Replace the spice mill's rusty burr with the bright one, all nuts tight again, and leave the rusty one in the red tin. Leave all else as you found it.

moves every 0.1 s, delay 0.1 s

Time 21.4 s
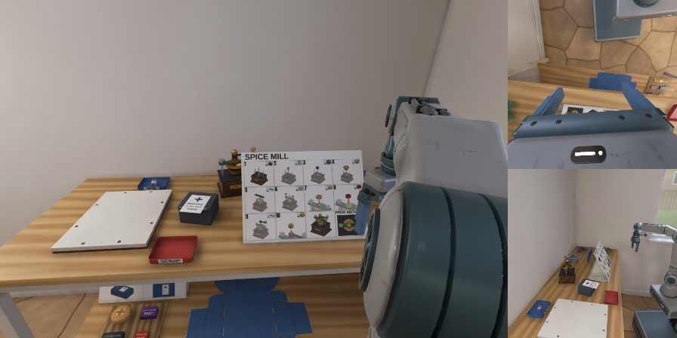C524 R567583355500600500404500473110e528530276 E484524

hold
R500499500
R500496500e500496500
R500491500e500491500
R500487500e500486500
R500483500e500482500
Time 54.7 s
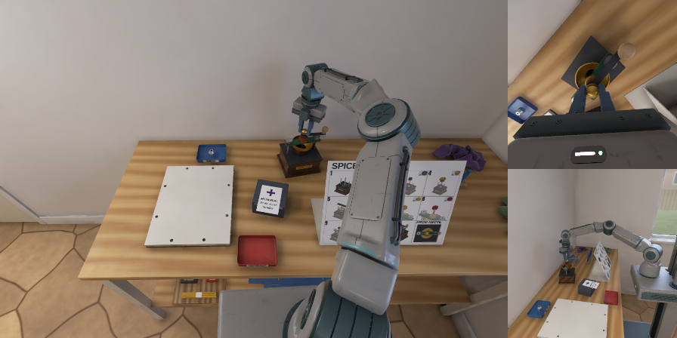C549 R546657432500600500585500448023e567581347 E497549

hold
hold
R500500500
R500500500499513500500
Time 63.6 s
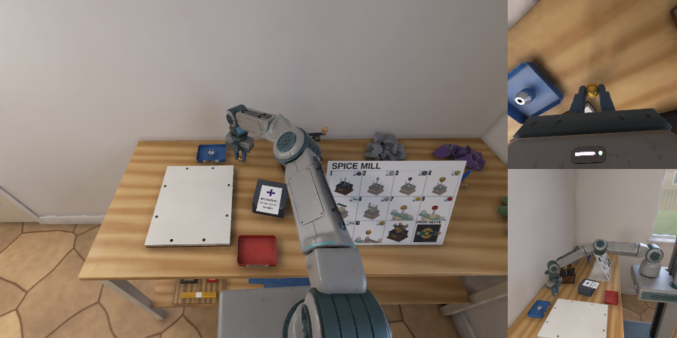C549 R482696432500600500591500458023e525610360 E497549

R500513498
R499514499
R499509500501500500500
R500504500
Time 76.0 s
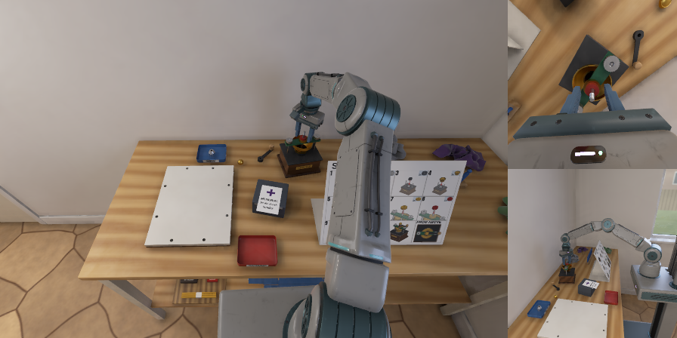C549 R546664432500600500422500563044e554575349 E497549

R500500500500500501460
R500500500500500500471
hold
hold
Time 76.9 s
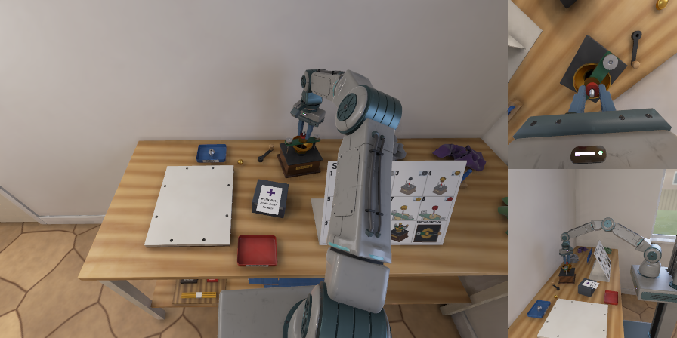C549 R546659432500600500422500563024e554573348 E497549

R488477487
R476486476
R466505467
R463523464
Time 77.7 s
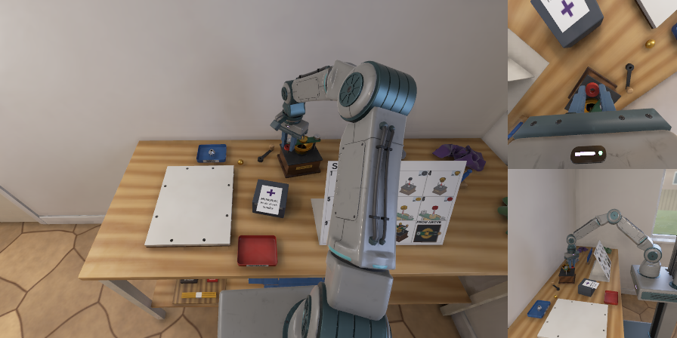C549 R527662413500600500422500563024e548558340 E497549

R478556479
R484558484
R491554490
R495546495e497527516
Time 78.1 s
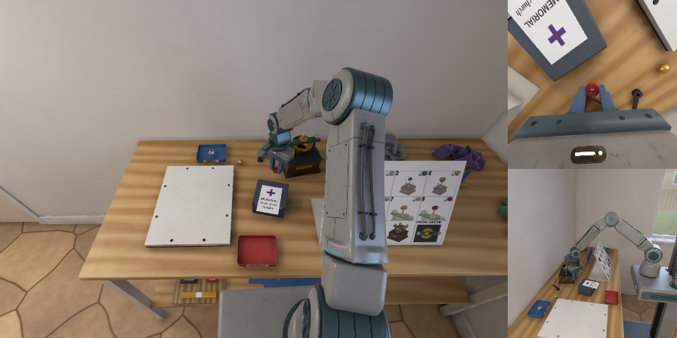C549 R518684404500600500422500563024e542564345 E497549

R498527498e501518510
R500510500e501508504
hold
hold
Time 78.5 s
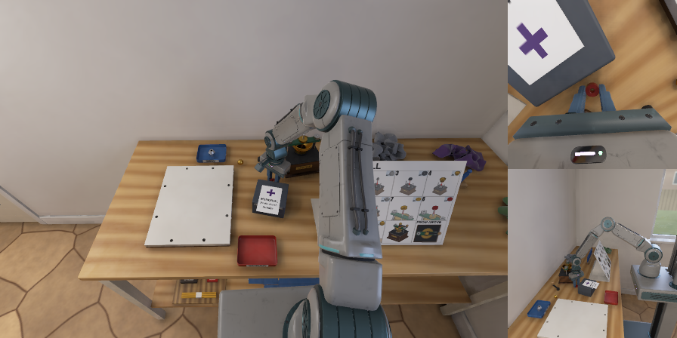C549 R517697402500600500422500563024e541571349 E497549

hold
R500507500
R500513500
R500514500
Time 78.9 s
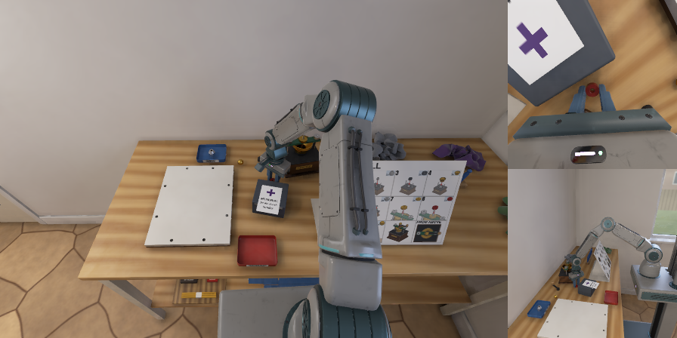C549 R517697403500600500422500563024e541572349 E497549

R501509501
R501504500
hold
hold
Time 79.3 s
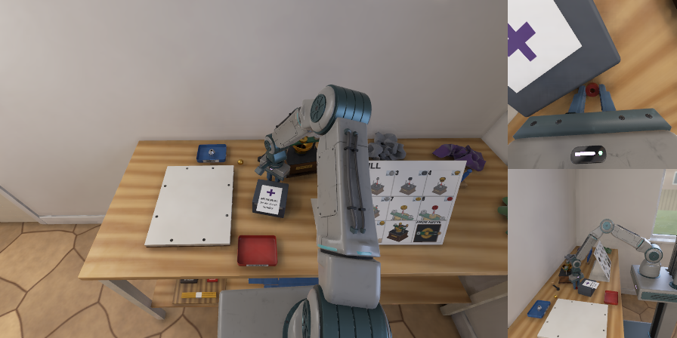C549 R517701403500600500422500563024e541575351 E497549

R500501500499500500520
hold
hold
hold
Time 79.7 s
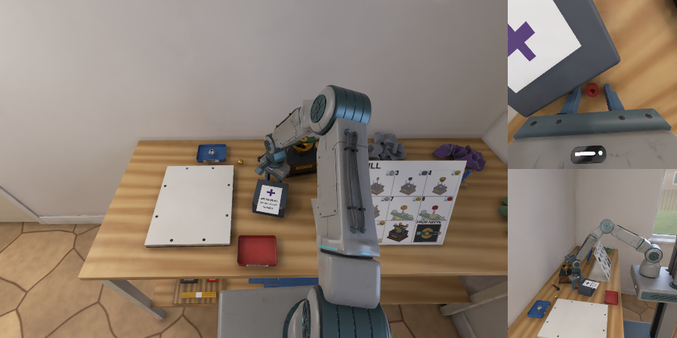C549 R517702403500600499422501563044e541575351 E497549

hold
hold
R500493500
R500482500500502500500
R501461500501511500500
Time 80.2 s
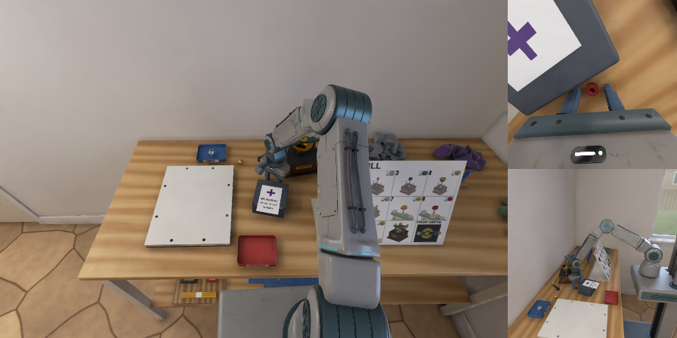C549 R517700403500600499422501563044e541574351 E497549

R502444501500522500500
R504434504500528500500
R508433508500530500503
R516436515500530500500e503473479
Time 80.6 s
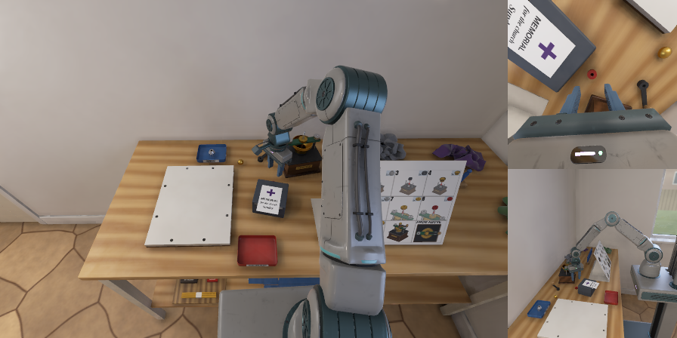C549 R518678404500600500445500583047e540561343 E497549

R522439521499530500503
R531448530499530500500
R536456537500529500500
R542467542500529500500
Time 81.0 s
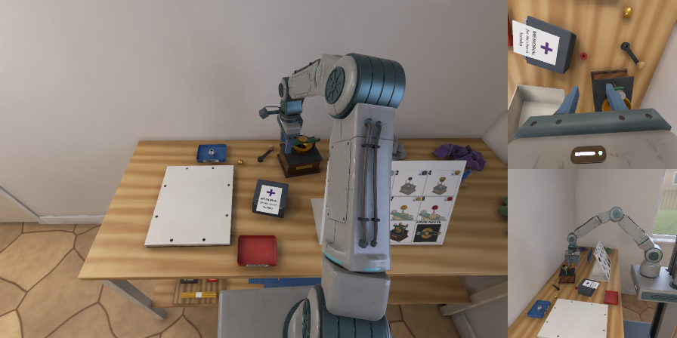C549 R528654414500600500484500599050e541553337 E497549

R544478543500529500500
R539499537500527500500
R529516528500523500500
R515518515500513500500
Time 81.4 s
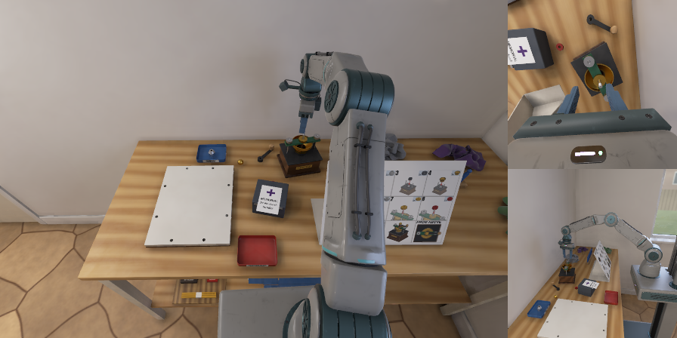C549 R544648429500600500523500597050e544562343 E497549

R506508506
hold
R500500500
hold
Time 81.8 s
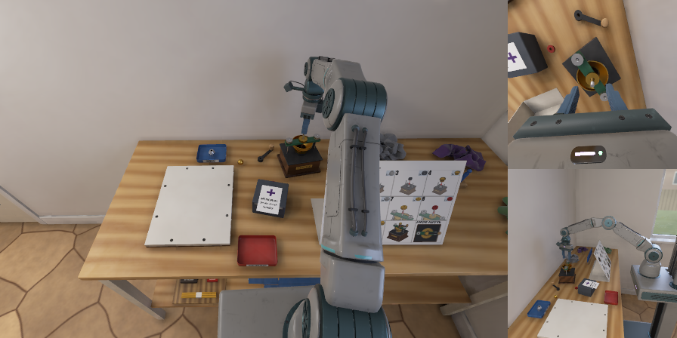C549 R546651432500600500530500595050e545568347 E497549

hold
R500512500500501500500
R500524500
R500532499
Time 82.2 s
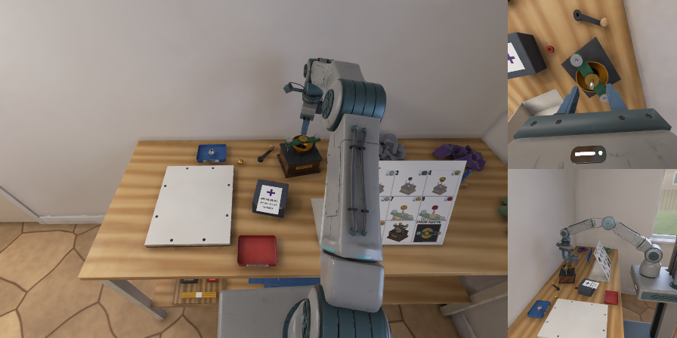C549 R546654432500600500531500595050e545569348 E497549

R500529500
R500521499
R500514500
R500506500
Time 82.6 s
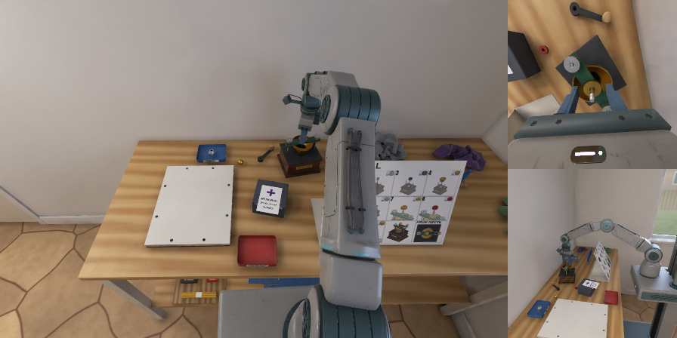C549 R546665432500600500531500595050e545573350 E497549

hold
hold
R500500500500500500460
R500500500500500500460
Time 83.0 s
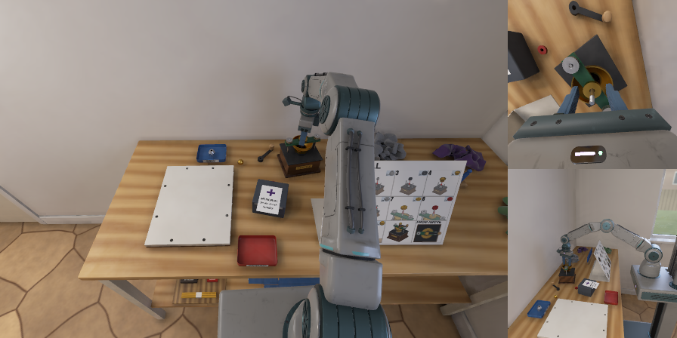C549 R546666432500600500531500595045e545574350 E497549

R500500500500500500468
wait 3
R500486500e503494497
R500473500e503488494
R500462500e501485492
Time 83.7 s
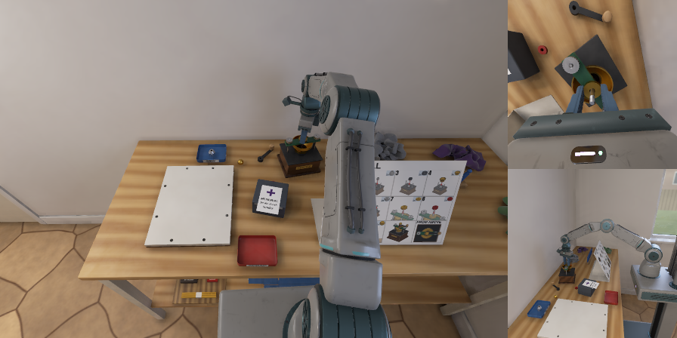C549 R546665432500600499531501595030e545573349 E497549

R497464498
R482471488
R465479476
R451489467
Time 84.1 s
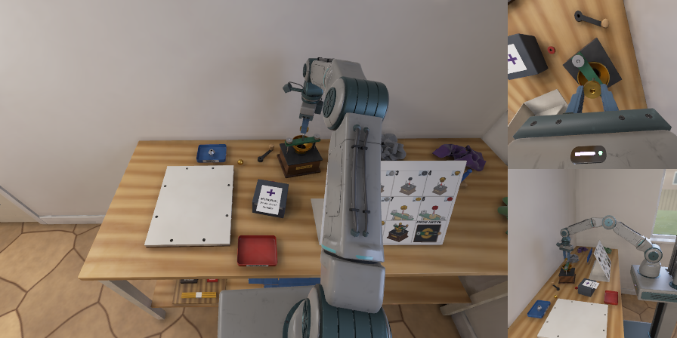C549 R544651430500600500531500595030e544566345 E497549

R446497464
R445503463
R445505462
R446509462e479482483
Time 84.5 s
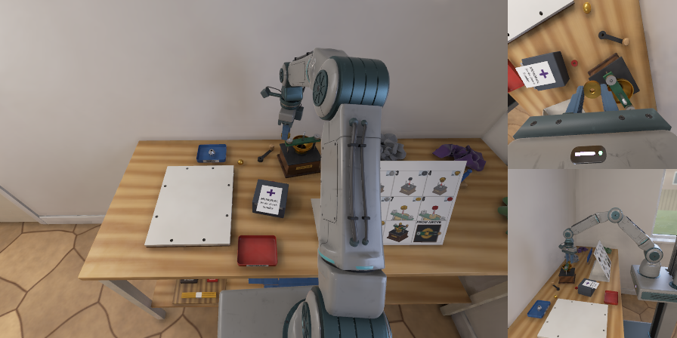C549 R523649417500600500531500595030e535553337 E497549

R447515464e480488487
R452526467
R457536471
R466549477
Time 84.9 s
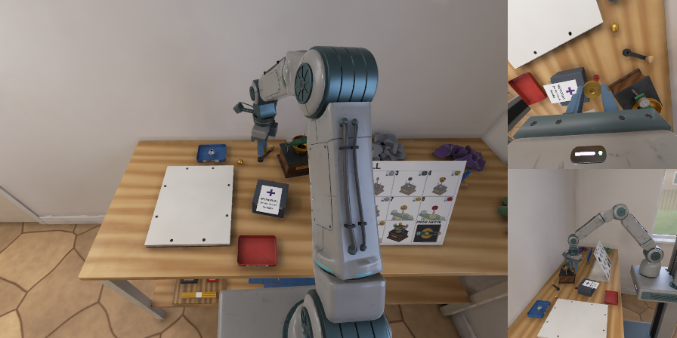C549 R502655402500600500531500595030e526547331 E497549

R476557484
R487563491
R493563496
R498558499e493534524
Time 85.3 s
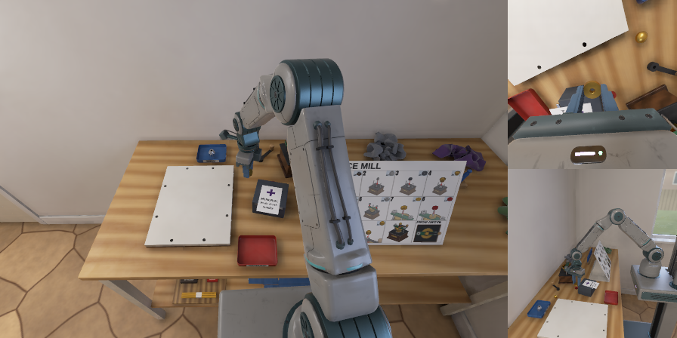C549 R491677395500600500531501595030e517555337 E497549

R499549500
R501529500
hold
R500499500
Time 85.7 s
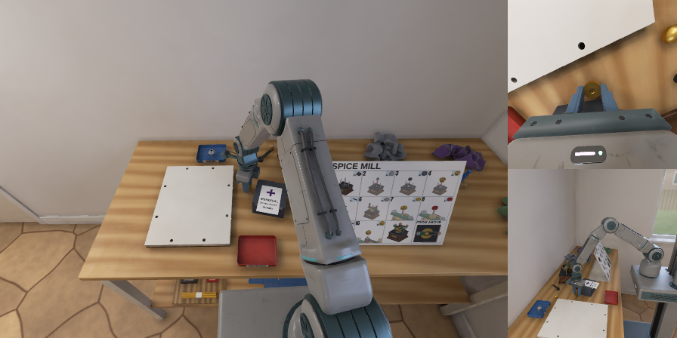C549 R491697394500600499531501595030e514568345 E497549

hold
hold
R500506500
R500512500
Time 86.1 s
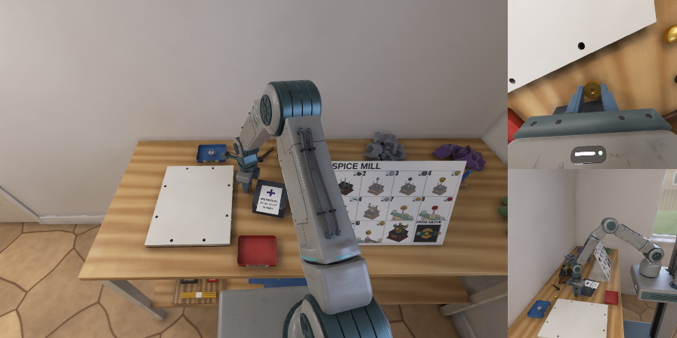C549 R491697394500600500531500595030e514568345 E497549

R500514500
R500509501
R500504500
hold
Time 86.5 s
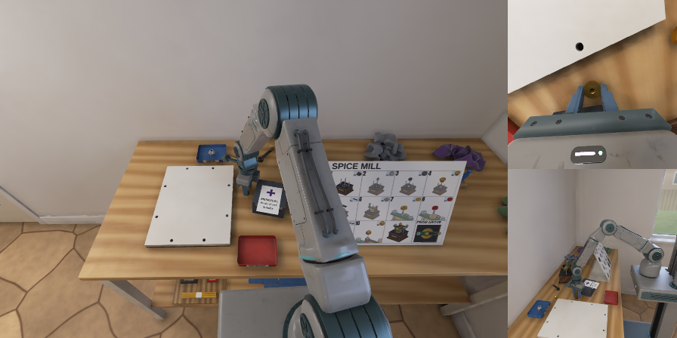C549 R491701394500600500531500595030e514571347 E497549

hold
R500501500
R501501500500500500521
R501500500
hold
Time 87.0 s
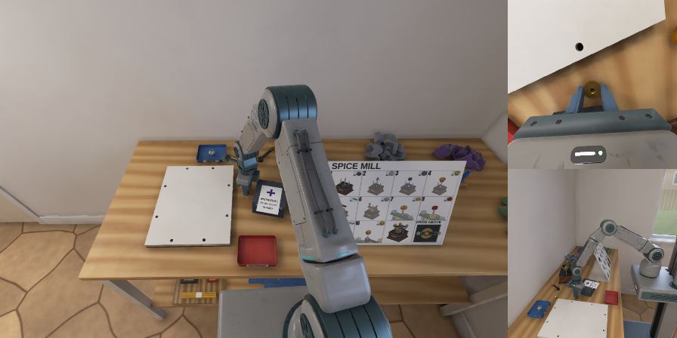C549 R491701395500600500530500595032e513571347 E497549

R500500499
hold
hold
hold
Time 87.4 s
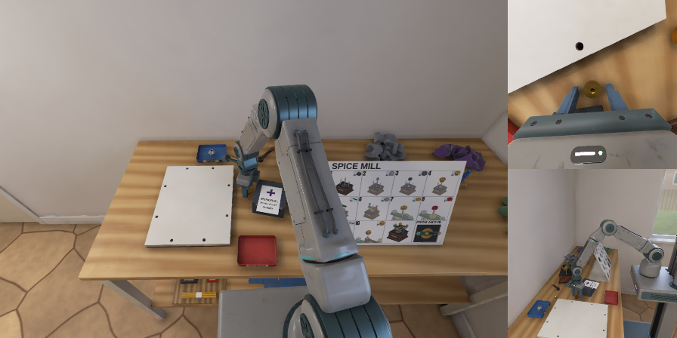C549 R491702394500600500531500595051e514571347 E497549

R500493500
R501484500500501500500
R503463502501507500500
R508444504500513500500
R516433509500516500500e516461476
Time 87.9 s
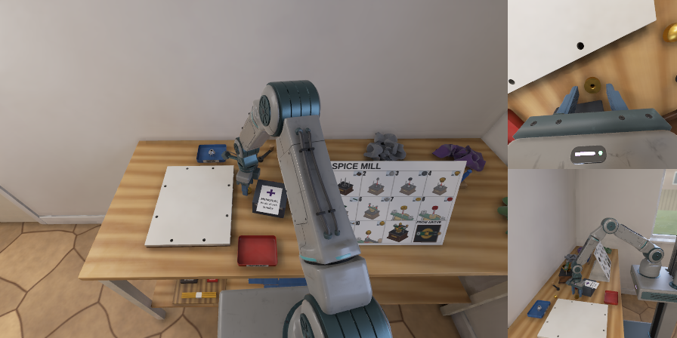C549 R491695394500600500534500594051e514566344 E497549

R526436514500518500500
R536443521500518500500
R544451526499518500496
R551460530499518500500
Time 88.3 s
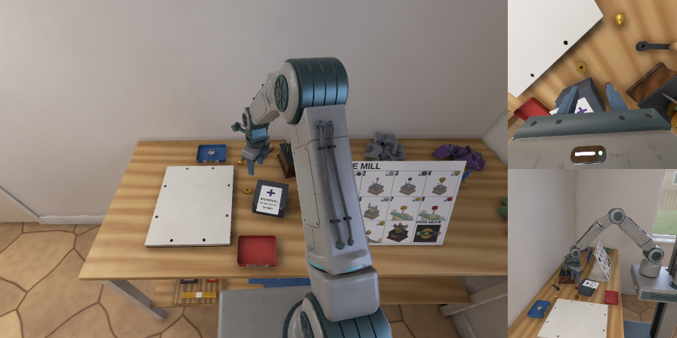C549 R501669400500600501555499583051e521552335 E497549

R557468533500518500500
R558472534500518500500
R559474534500518500497e525512511
R560476535500518500500e526518515
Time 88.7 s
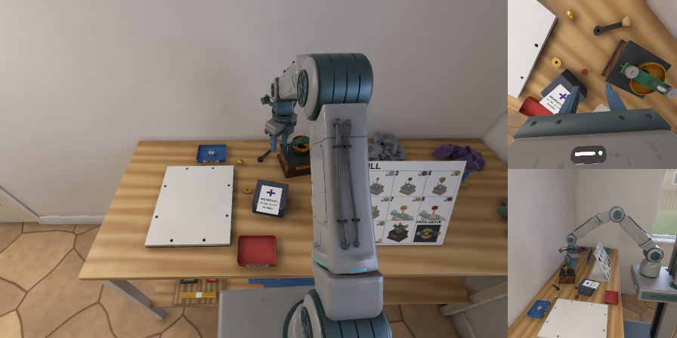C549 R522655413500600501575500567047e529552336 E497549

R561479535500518500500e525523517
R560488535500518500500e524531522
R558500534500517500500e525540525
R546520527500516500500e521542524
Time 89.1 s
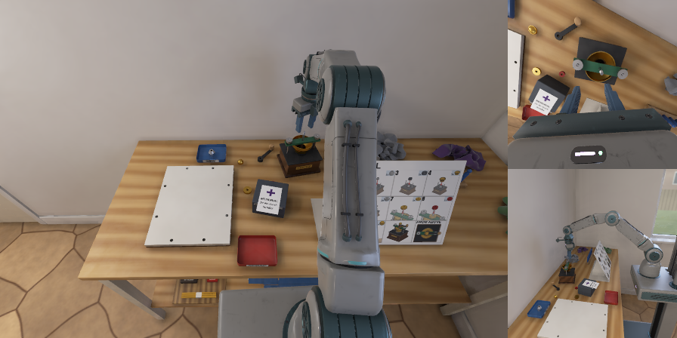C549 R547646427499600500589500546044e540561343 E497549

R530534518500514499500
R513527508500509499500
R503511503
hold
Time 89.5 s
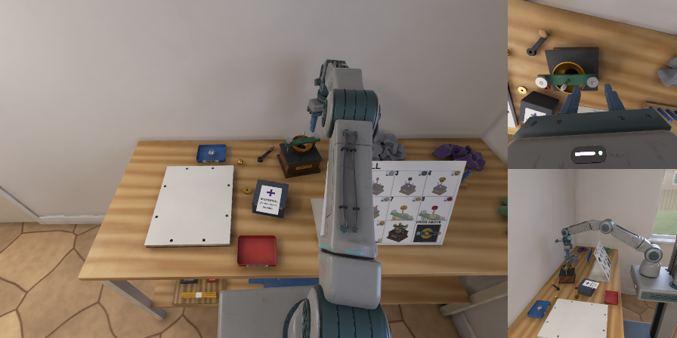C549 R560656435500600499596500528044e546576350 E497549

hold
hold
hold
R500514499
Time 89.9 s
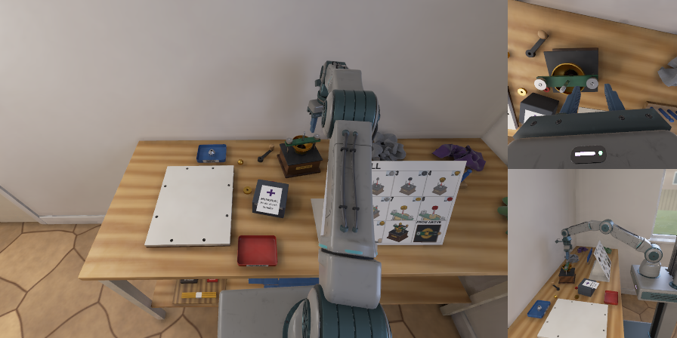C549 R560656435500600500596500527044e546576351 E497549

R500526499
R500528499
R500518500
R500508500
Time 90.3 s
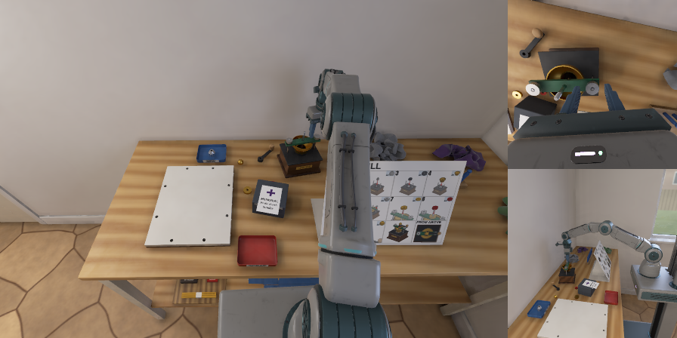C549 R560664435500600500596500528044e546578352 E497549

hold
hold
hold
R500500499500500500460
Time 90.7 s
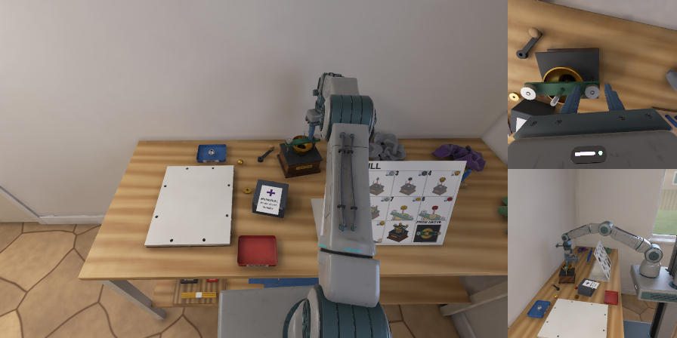C549 R560666435500600500596500528044e546579352 E497549

R500500500500500500460
R500500500500500500460
R500499500500500500490
R500499500500500500490
R500499500500500500490
hold
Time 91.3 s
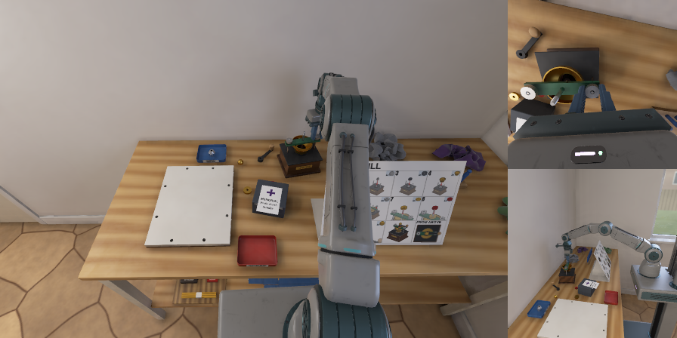C549 R560666435500600500596500528024e546579352 E497549

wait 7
R500498500500475500500
R500498500501450500500
R500498501501436500500
R500498501501436500500
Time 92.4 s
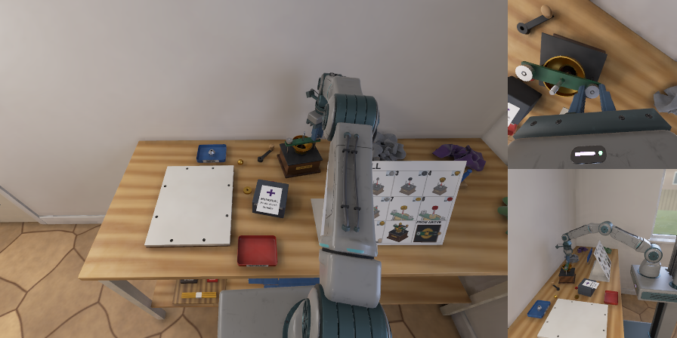C549 R560666435500600500575500566024e547579352 E497549

R500498501500435500500
R500498501501435500500e516501497
R499498501501436500500
R499498501501436500500
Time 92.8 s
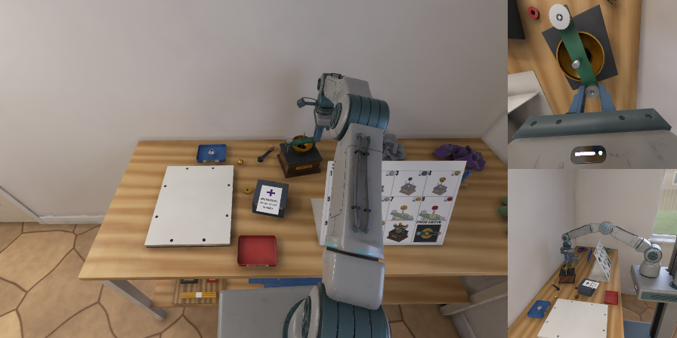C549 R561666435500600500495500600024e552579351 E497549

R499498501501436500500
R499498501501435500500
R499498501501436500500
R499498501501436500500
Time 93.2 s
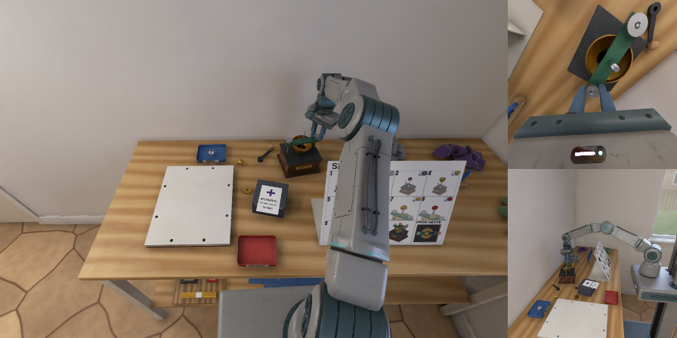C549 R560666435500600500419500558024e556580350 E497549

R499498501500436500500
R499498501500435500500
R499498501500435500500e513507498
R499498500501436500500
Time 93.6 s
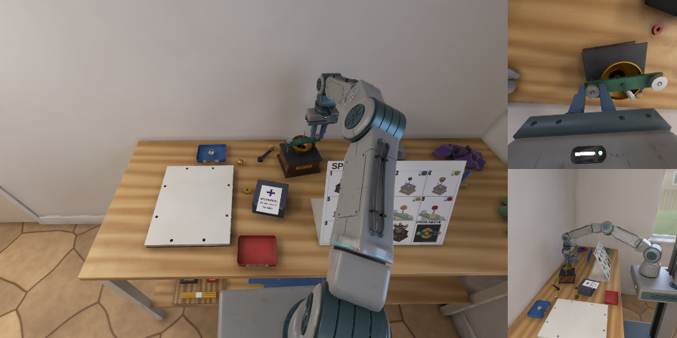C549 R560666435500600500404500473024e560582350 E497549

R499498500501436501500
R499498500500436500500
R499498500500436500500
R499498500500436500500
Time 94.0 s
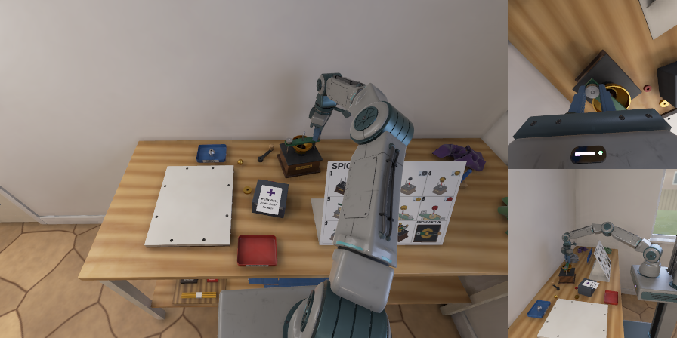C549 R560666435500600500461500408024e565584349 E497549

R499498500500435500500
R499498500500439500500
R499498500500460500500
R499498501500484501512
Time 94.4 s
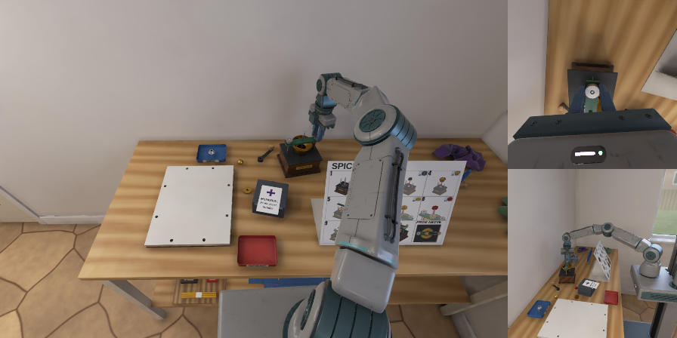C549 R560666435500600500544500410024e567586349 E497549

hold
R499499500
R500501499
R500501499500504500500
